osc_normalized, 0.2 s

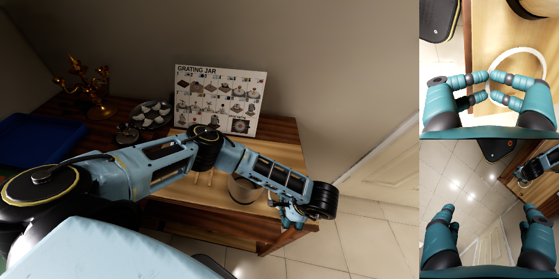R 366 -300 480, 0 0 -100, 48 88 0, 112, tips 19 -66 131, 19 66 131, -19 66 131, -19 -66 131. L 426 -73 17, 19 10 -98, 87 44 21, 1, tips 19 9 108, 19 -8 107, -19 -9 108, -19 10 109. Base. Head 33 49. Camera 119 40 618, 55 36 -75, 54 -84 0

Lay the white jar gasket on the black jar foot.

[0.000, 0.000, 0.000, 0.000, 0.000, 0.000, -1.00, 0.000, 0.000, 0.000, 0.000, 0.000, 0.000, 0.000, 0.000, 0.000, 0.000, 0.000, 0.000, 0.001, -0.001, 0.292, 0.000, 0.000, 0.000, 1.00, 0.000, 0.000, 0.000, 0.000, 0.000, 0.000, 0.000, 0.007, -0.010, 0.000, 0.000, 0.000, 0.000, 0.000, 0.000, 0.000, 0.000]
